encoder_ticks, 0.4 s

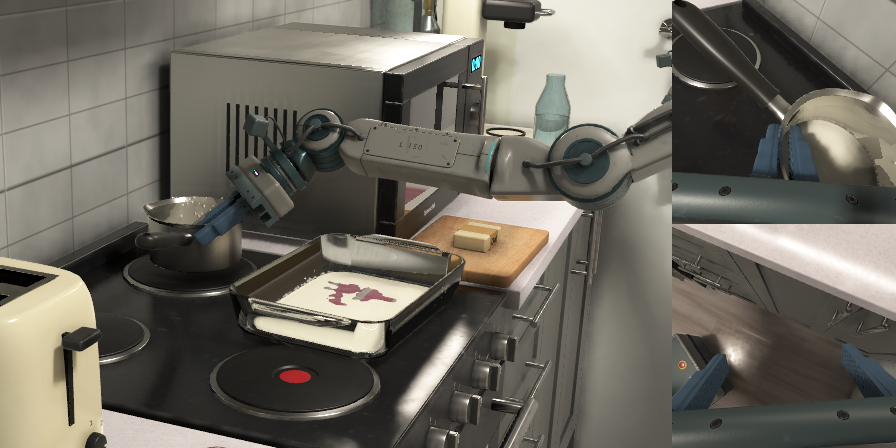R joints 40 11 78 33 -105 128, 719 -251 994, 20 38 -90, 86 -52 -3, 110. L joints 50 36 37 -17 -53 -118, 718 817 997, 31 74 -59, 95 -29 13, 9. Torso joints 828. Camera -503 1619 1451, 73 -62 -29, -64 -77 4
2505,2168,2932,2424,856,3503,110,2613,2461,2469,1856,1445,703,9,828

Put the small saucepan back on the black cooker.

2505,2168,2932,2425,856,3503,110,2612,2454,2437,1840,1476,723,0,828
